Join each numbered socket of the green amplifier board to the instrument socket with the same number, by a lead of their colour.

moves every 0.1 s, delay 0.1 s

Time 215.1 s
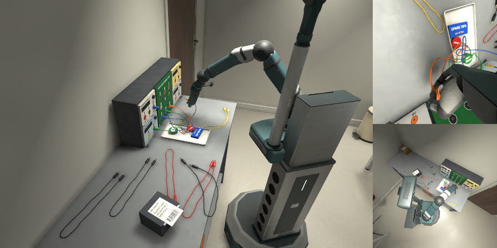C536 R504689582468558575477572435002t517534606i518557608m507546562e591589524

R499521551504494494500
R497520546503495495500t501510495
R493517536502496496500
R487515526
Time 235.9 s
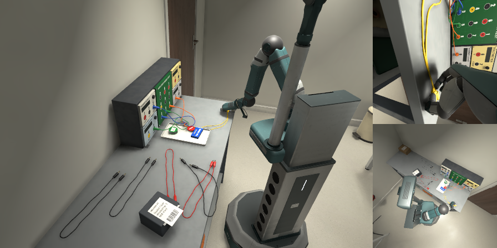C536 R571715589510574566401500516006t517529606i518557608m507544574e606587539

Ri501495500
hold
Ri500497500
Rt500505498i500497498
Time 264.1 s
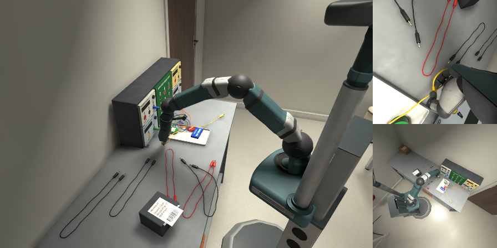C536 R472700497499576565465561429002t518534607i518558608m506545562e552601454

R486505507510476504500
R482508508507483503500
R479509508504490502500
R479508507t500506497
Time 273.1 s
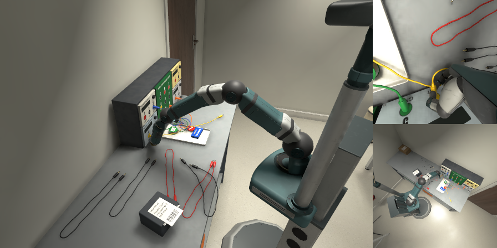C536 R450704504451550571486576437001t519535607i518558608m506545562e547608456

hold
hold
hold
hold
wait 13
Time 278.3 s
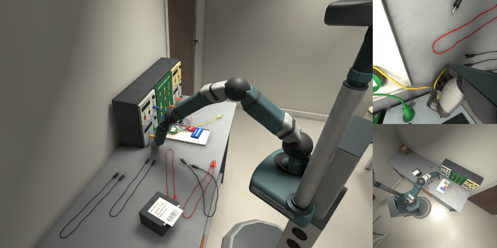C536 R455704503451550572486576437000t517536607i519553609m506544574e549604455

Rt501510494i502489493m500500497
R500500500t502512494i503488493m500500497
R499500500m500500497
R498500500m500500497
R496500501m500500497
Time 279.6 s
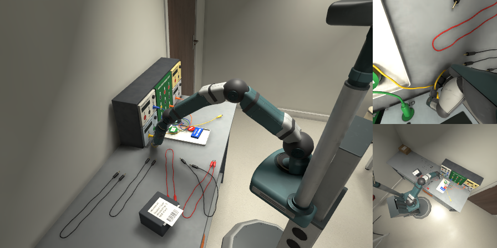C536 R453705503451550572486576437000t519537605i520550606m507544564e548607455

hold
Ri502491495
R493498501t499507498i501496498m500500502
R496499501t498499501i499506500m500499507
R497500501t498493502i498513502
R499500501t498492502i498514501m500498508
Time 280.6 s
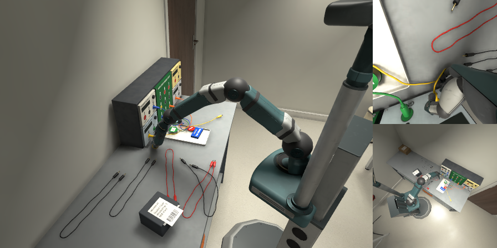C536 R455704502451549571486576437011t517528607i517566608m507542573e549604455

R526477485499499498500t501503499i500499500
R532475480498499496500t501501499i500499500
R531478468496497491500
R527483456495495486500
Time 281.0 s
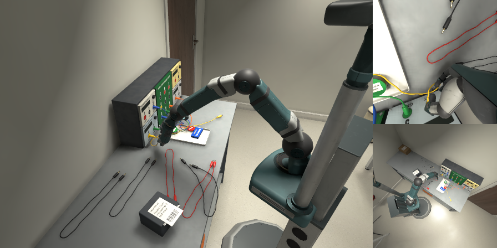C536 R465695495451552570489576436011t517529607i517566608m507543575e558593450

R524487449494494483500
R523489447494493481500
R523490446495492480500
R522490446496491481500
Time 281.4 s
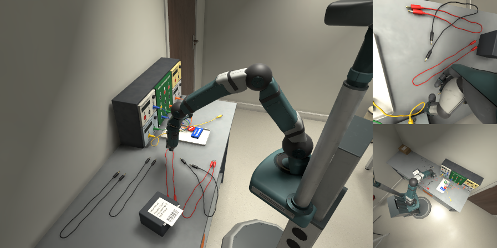C536 R477689474459568561512571430011t518528606i517565608m507543575e564586442

R521490445497491481500
R521490446497491481500
R520491450498491481500
R517492456499491483500
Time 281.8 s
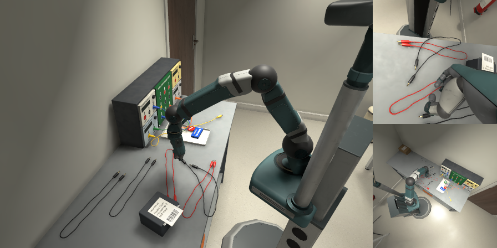C536 R487685450472580552540560430011t518528606i517565608m507543575e565584434

R513494467500493488500
R509496479500496492500
R505499490500498495500
R501500498500499498500
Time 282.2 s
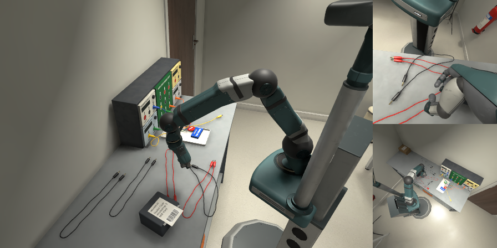C536 R493682435482585550557550435011t518528606i517565608m507543575e563585428

hold
hold
hold
B500500496
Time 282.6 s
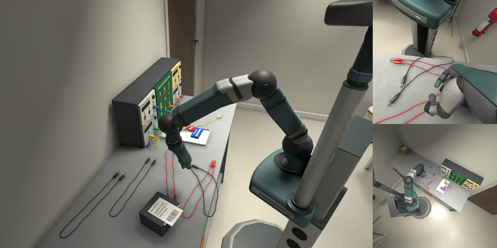C536 R494682434483585549559549436011t518528606i517565608m507543575e563586427

B500500487
B500500476
R500500501 B500500467
B500500459
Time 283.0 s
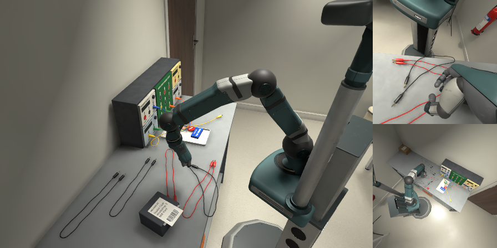C536 R494682439485585550556549434011t518528606i517565608m507543575e563586430

R500500501 B500500451
B500500444
B500500438
R501500501 B500500432
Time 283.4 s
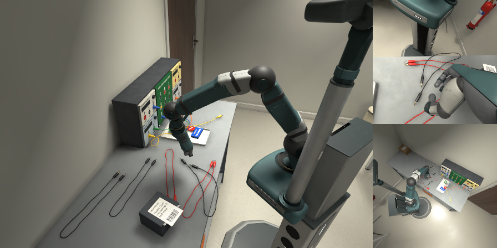C536 R498682458492585552546549426011t518528606i517565608m507543575e565586438

B500500427
B500500423
B500500421
B500500420
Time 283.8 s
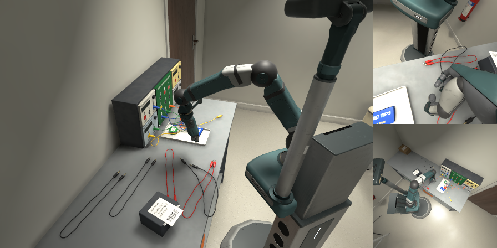C536 R510682484504585552529549418011t518528606i517565608m507543575e571586451

B500500420
B500500421
B500500423
B500500427
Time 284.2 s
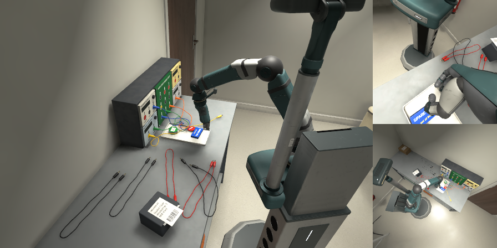C536 R530682510516585550508549413011t518528606i517565608m507543575e581586462

B500500431
B500500436
B500500442
B500500450
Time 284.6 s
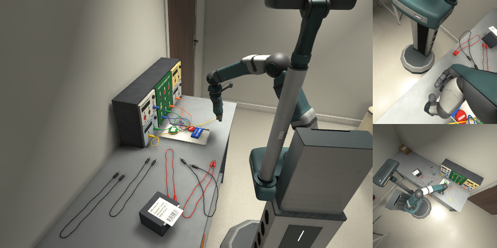C536 R552682528526585545489549414011t518528606i517565608m507543575e591586470

B500500457
B500500466
R499500499 B500500475
B500500484
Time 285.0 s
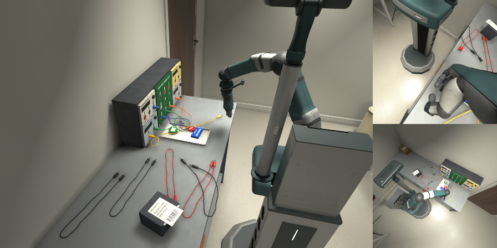C536 R567682536532585541478549416011t518528606i517565608m507543575e599586474

R498500499 B500500493
B505500499
B513500501
R501500502 B523500500
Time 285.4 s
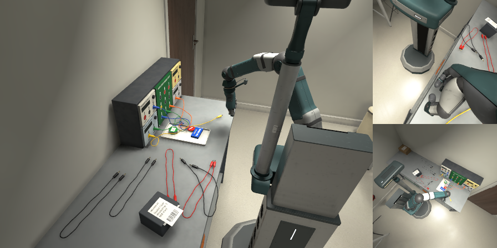C536 R570682538534585540475549417011t518528606i517565608m507543575e600586476

B533500500
R501500501 B542500500
B549500501
B555500500
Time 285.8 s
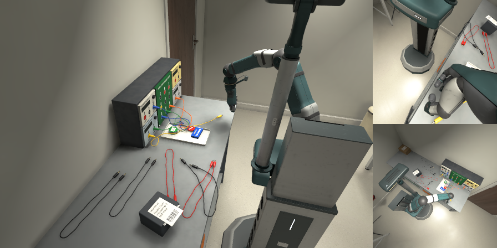C536 R574682551533585540475549417011t518528606i517565608m507543575e604586489

B561500500
B565500500
B566500500
B567500500
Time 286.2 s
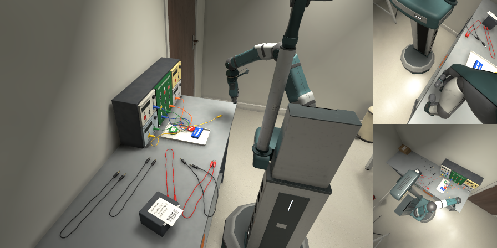C536 R581682577533585540475549417011t518528606i517565608m507543575e611586514

B567500501
B564500501
B560500500
B555500500
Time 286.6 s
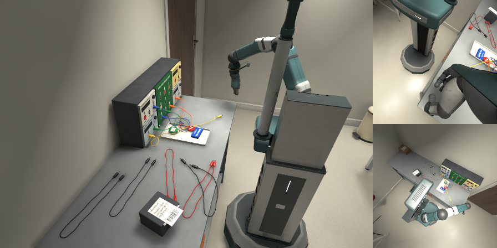C536 R588682605533585540475549416011t518528606i517565608m507543575e618586542

B548500500
B540500500
B531500500
B522500500
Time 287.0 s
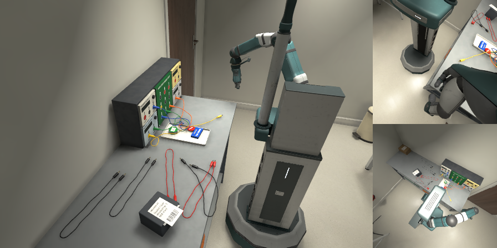C536 R594683626533585540475549416011t518528606i517565608m507543575e624586563

B512500500
hold
hold
hold
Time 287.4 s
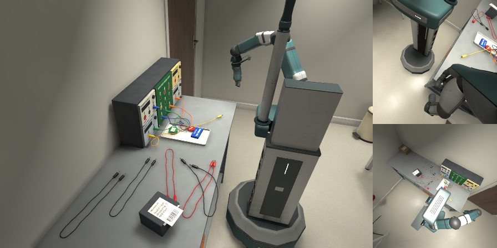C536 R596683632533585540475549416011t518528606i517565608m507543575e626586569

hold
R496501494498498499500
R490503485496496497500
R483505476494494495500
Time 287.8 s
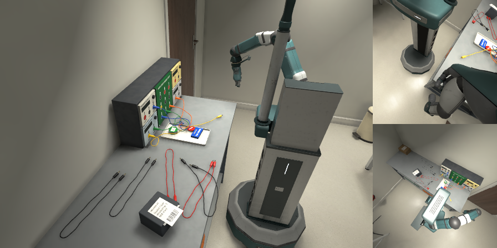C536 R595683630533585540477548416011t518528606i517565608m507543575e625586569

R477507469492492493500
R473508463490490492500
R471509460490488490500
R470510458490487489500
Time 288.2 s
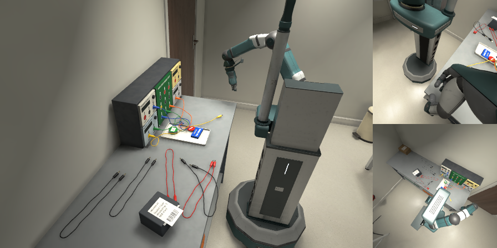C536 R585685617537586534491540409011t518528606i517565608m507543575e617589567

R470511457490487489500
R470511457491487488500
R470510458492487488500
R470510458492486488500
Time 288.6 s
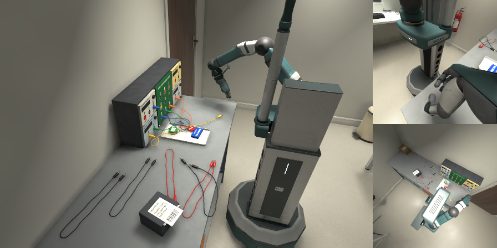C536 R571690597546584530516525405011t518528606i517565608m507543575e602597563

R470511458493486487500
R469511457494487487500
R470512459495487487500
R476516465496490489500
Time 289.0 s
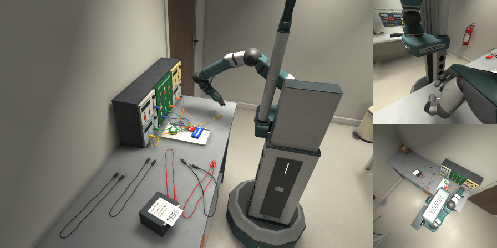C536 R558694578555577532539510409011t518528606i517565608m507543575e586610555

R482520474497492491500
R490521486
R497518496500499499500
R501510501
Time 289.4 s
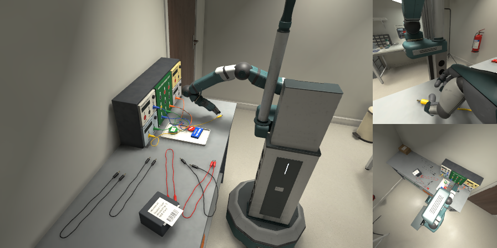C536 R549702566561571536551500414011t518528606i517565608m507543575e576625549

hold
hold
hold
R504505503500501500500
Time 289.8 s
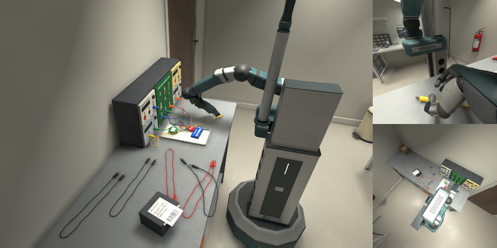C536 R549704566561571536551500414011t518528606i517565608m507543575e576627549

R507512506500502500500
R509515507500502500500
R508516506500502500500
R505514504
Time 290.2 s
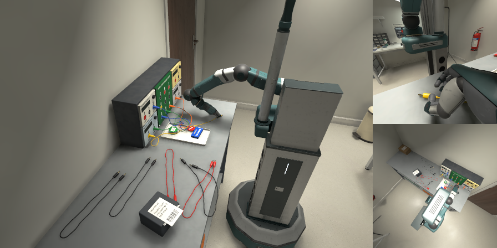C536 R552710568562571534549500413011t518528606i517565608m507543575e576628551

R503513502
R501512501
R500511500t500505500i501495500
R500507500
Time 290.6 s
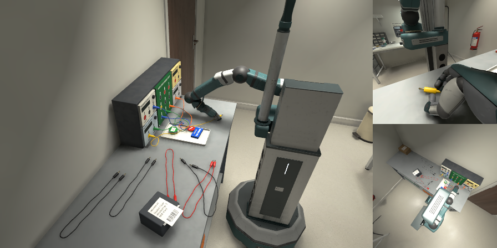C536 R553715569562571534548500412011t518528606i517565608m507543575e575631552

R500504500500500501500
Ri500496500
Rt499502500i500498501
Rt499502500i499501501
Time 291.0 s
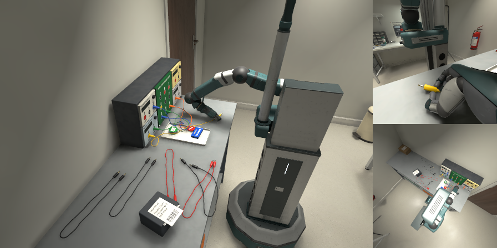C536 R553716569562571534548500412004t519532606i519560607m507543574e575632552

Rt499503500
Rt499501499i500498499
Rt500504498i501494498m500500497
R500502499t500507496i501491496
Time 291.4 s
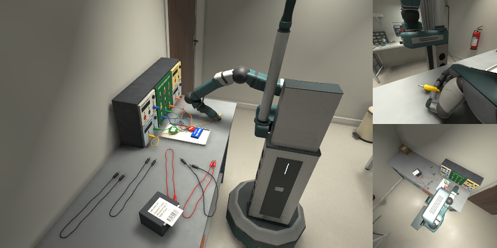C536 R553716569562571534548500412003t519534606i518560607m507543574e575632552

R500494500t500509496i501491496m500500497
R500483499i501492497m500500497
R498471498504502500500t500507497i501493498m500500497
R495464497509505500500t500504498i501496499m500500497
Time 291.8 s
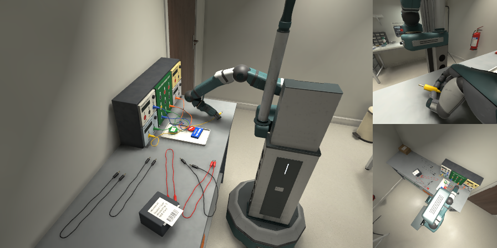C536 R553711569562571534548501412001t518535606i519558607m507543570e576629552

R489469495517510501500t500503499i501497499m500500497
R484478493524515502500t500504498i501496498m500500497
R482487492526518503500t500506497i500495497m500500497
R481491492526520504500i501494497m500500497
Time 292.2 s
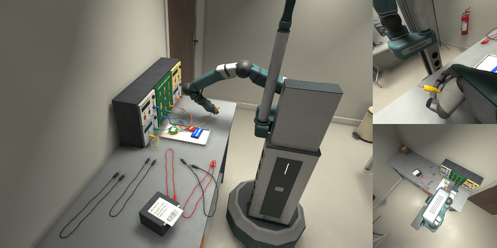C536 R548699567567561542531528409002t518534606i519558607m507543566e578622549

R481494493525521504500
R481495494524523505500t500504498i501496498m500501498
R481496495524524505500i500497499
R481496495522525505500i500496498
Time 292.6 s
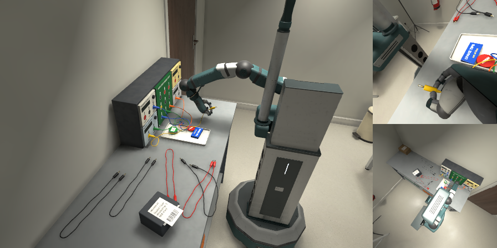C536 R539696564577550539500562421002t518534606i519558607m507544564e577622547

R482496495521526506500t501505498i501495498m500501499
R482495495520527507500t500506497i501494497
R482495495519527507500t500507497i501493497
R482495496517528507500t500508496i501492496
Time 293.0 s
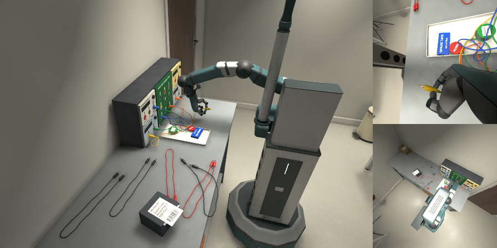C536 R531694561586547521467581451002t518534606i518558607m507545563e577621546

R483495496516529507500t501509496
R484494496515529507500
R484493496514530507500t501510495i502491495
R484494496513530508500
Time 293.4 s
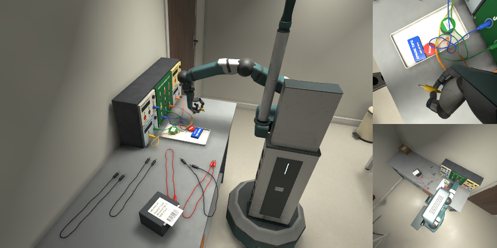C536 R524692558584554495446584491002t518535606i518557607m507545563e579618545

R484494496512531509500
R484494495511531509500
R485493495509531509500
R485493495508531509500
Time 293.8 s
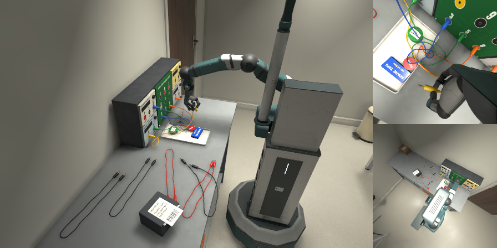C536 R516690555568566469442575533001t518535606i519557607m507545563e582612544

R485494495507532510500
R485494494506532510500
R486494494504532510500
R486494494503532511500
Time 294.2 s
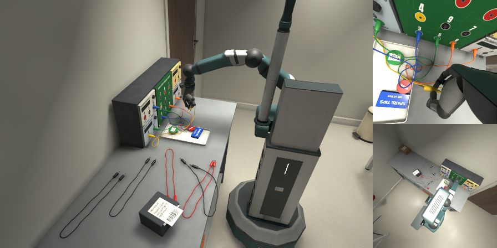C536 R508687552538578450456562565001t518535606i519557607m507545563e586604542

R486494493501533512500
R486494493500533512500
R486495493498532512500
R486496492497531512500
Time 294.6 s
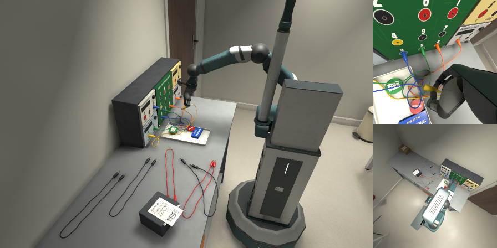C536 R500685549497582442483556581001t518535606i519557607m507545563e592597539

R486496492495531512500
R485496492494531513500t501509496i501492496
R484497492492530513500t501506498i500494498
R483497492491529512500t501504499i500496499
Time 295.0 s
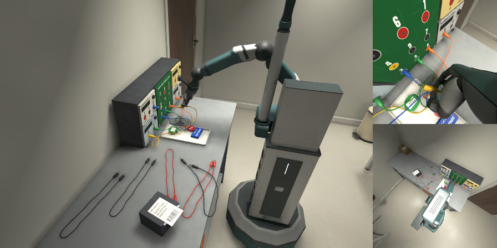C536 R492683545455572447509562578002t518535606i519558607m507545563e595593536

R481499494490526511500
R478502496491522510500
R476506500494514507500t500505497i501495497
R475508504497507504500
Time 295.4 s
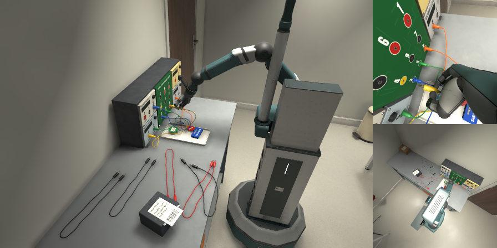C536 R481683543428557460524574562002t518534606i518558608m507545563e594593534

R479508505499503501500
R483507505t500506497i501494497
R491504504t500505498i501495498
R497501502i501496498
